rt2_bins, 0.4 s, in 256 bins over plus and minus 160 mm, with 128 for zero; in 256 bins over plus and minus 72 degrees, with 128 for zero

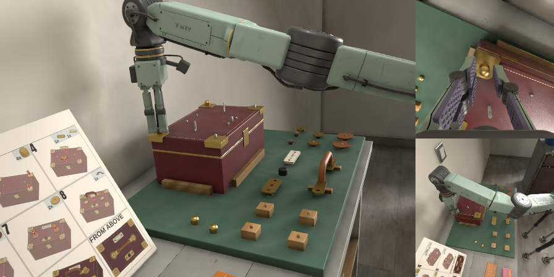R 857 185 971, 0 0 -100, 41 -91 0, 24. Camera 333 851 1223, 48 -81 -34, -87 -48 -8

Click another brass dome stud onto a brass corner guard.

0 121 134 141 128 128 127 205
